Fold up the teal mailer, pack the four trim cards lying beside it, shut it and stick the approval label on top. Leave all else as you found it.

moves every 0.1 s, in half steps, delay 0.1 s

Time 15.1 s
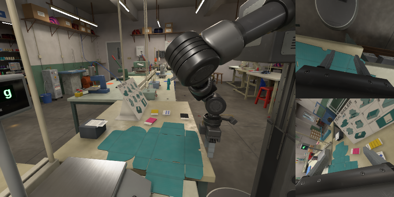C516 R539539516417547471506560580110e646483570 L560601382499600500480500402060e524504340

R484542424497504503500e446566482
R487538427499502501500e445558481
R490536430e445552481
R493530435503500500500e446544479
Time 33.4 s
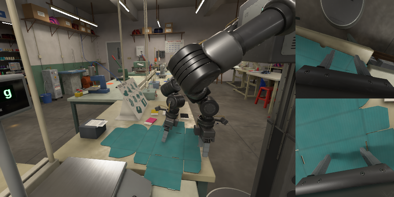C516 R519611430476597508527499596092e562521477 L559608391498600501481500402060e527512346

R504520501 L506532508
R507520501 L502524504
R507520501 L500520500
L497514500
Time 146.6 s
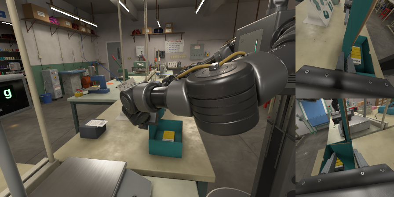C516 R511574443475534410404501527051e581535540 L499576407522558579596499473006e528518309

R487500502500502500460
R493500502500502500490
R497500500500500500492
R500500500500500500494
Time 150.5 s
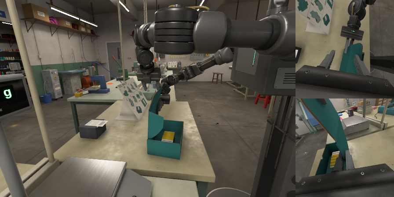C516 R510575443475534410404500527008e580535539 L504544439516584552596498473060e514488345

L528562493493500481500
L515568495491500476500
L504556498493500481500
hold
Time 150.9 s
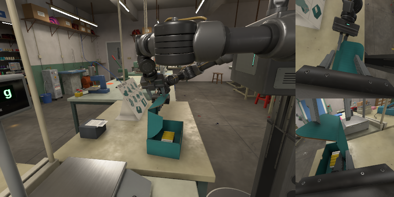C516 R509575443474534410404500527007e580535539 L510554437527583549595485473061e514495346

L500514500
hold
L500504500
hold
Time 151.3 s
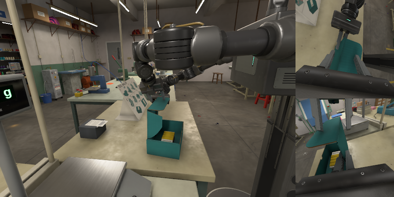C516 R509575443474534410404500527007e580535539 L510558437531582548594480473061e514497348

R501498499500500500500 L500506500499500501477
R508500497502500510500 L517520496500504500500
R515500495506500521500 L532534494500506500500
R524502491511500533500 L541542490502506507500
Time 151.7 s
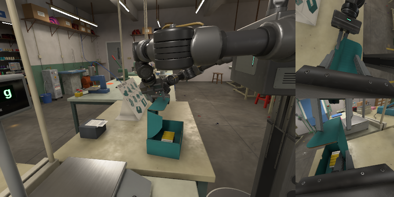C516 R510575443474535410404498527007e580535540 L511559437531582547594480473060e514497347

R528506490514500542500 L539540489505502515500
R535510488516500549500 L542540486509500529500
R539516486516500554500e541522515 L543540485514500542500
R540520485518500558500 L543548485516500551500
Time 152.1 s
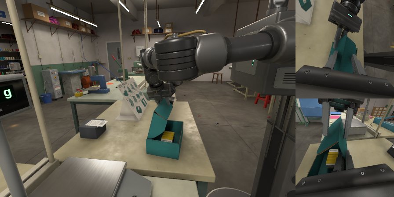C516 R515576442462534414410465526007e588538543 L521566434523584550595492470041e516505338

R537524485518498558500 L540554485516500554500
R533528487518498556500 L533556487517498553496
R529526488516498549500 L528552490516498549500
R522518490511498533500 L517536493509498532500
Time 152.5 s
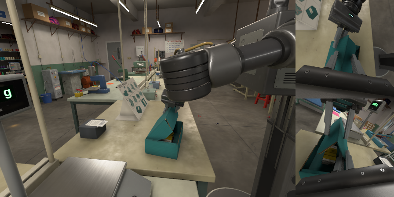C516 R521581440450527418430431519007e596545544 L529574431494580559591528471040e520517329

L504518498
hold
hold
L493506502501500501500
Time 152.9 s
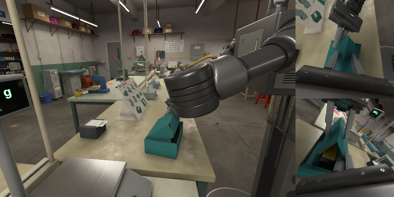C516 R523582439447525419438423516007e597546543 L532577431487578561588537472039e521519329

hold
hold
hold
R511508494502498513500 L495522506505500515500e512528495
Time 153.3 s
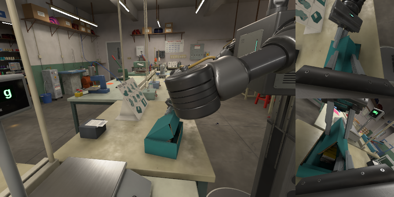C516 R523582439447525419438423517007e597546543 L532577431487577562588538472039e521520328

R515518492507498525500 L498536509509500529500
R521524489511496533500 L503544505511500533500
R520522486509496532500 L503540503509498529500
R519522485506496529500 L504538501507498519500
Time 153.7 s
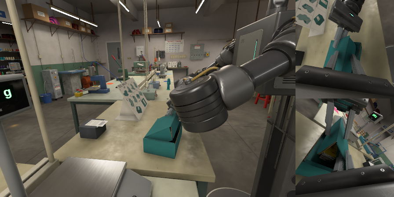C516 R524585440443521421452413511007e601550542 L533582431476571566581552473039e528532323

R518520486506496524500 L503532500504498511500
R515514486502496515500 L500522500500498506496
L497512503500500503509
L495506503501500501490
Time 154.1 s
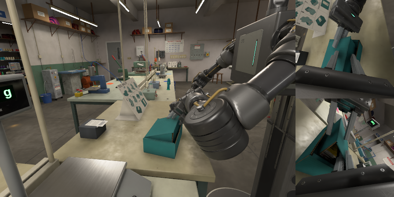C516 R525588439440516421466406508007e603554540 L535587430470568567577558475038e533539320

L493504505
hold
hold
L490504505499498501503
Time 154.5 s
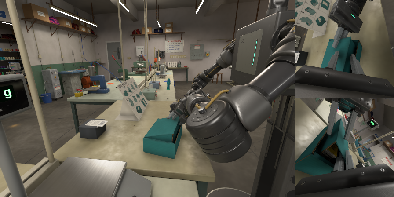C516 R525589439440515422466406508007e603554540 L535587430470568567577559475034e533539320

hold
hold
hold
R507500493
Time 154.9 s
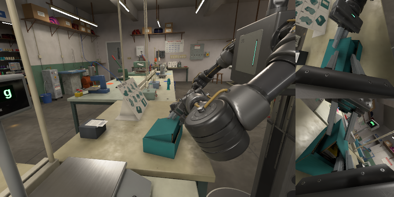C516 R525589439440515421466406508007e603554540 L535587430470568567577558475038e533539321

R500500500500500500500 L500500500500500500500
hold
hold
hold
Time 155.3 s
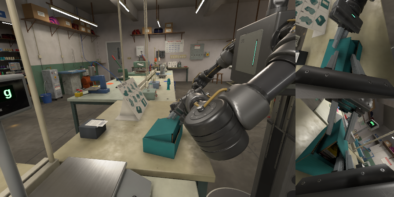C516 R525588439440515422466406508007e603554540 L535587430470568567578558475039e533539321

hold
R500502500499500499508 L503500497496508489508
R504500504 L507498493491514476500
R523496528 L511494488488512468500
R545488558 L516494488485506468500
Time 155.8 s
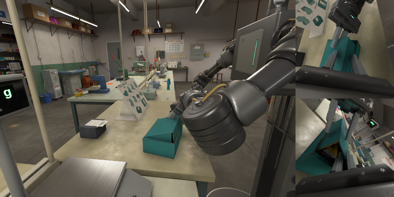C516 R526589439440515422466406508015e603554540 L536586430478571567580552471047e530535321

R558484576 L515496492487502472500
R560482574 L511500496489500477500
R540488549 L507514498490500481500
R515496519500498500500 L507528495493500483500
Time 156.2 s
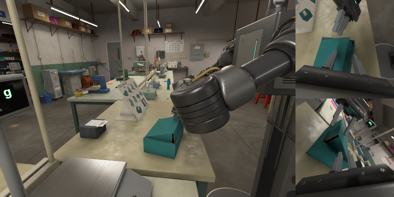C516 R536586453440515422466406508015e616546552 L538586428495579561588532465047e524526326

L505536497493500483500
L504536496495500485500
L501530499495500488500
R501500501 L503526500495500490500
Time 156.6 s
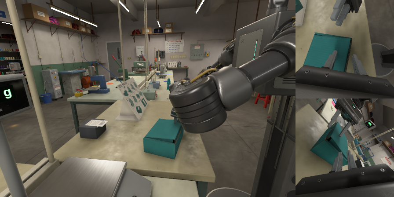C516 R537586454440516421466406508015e616546552 L539592427503582557591522464047e525528327

L501520501
L500516500
L499510499
L499510499
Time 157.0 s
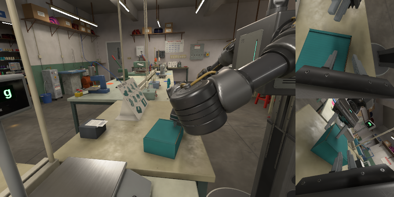C516 R537586454440515421466406508015e616546552 L540595427506582556591518464047e525529328

hold
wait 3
R497502500
hold
hold
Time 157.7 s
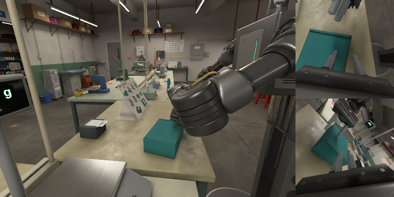C516 R537586454440515421466406508015e616546552 L539595427505582557591519464047e525529327

hold
R452486497502508504513 L499490499
R405472496505516507500e449506479 L497470497497500497500
R372462494506520508500 L480450493498500496500e480450498
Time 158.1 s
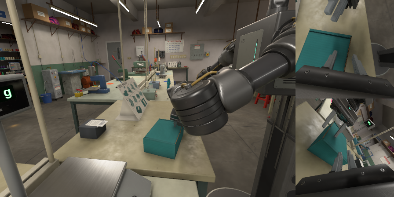C516 R532584454438515423468406508020e615547551 L540594427506583556591518464047e525529327

R368460495506520508500 L462442482497502495500
R366460494506522508500 L453438477495502493500
R365458495506522508500 L452434476494500495500
R362458496506524508500 L447434475494500495500
